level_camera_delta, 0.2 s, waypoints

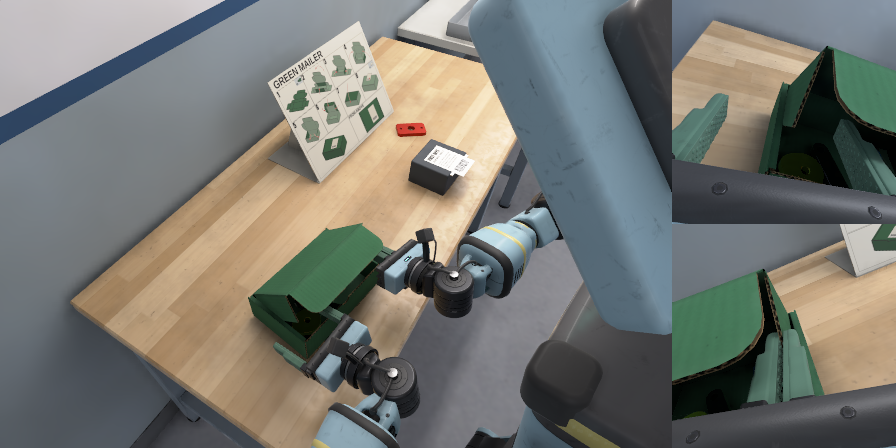R 62 708 559, -71 22 67, 70 8 71, 2. L -68 707 372, -76 23 61, 61 -9 79, 90. Base. Camera 834, 0 75 66, 100 0 0

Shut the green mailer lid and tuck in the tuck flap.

R500501501500501500498 L484497473491508494500 B500500500
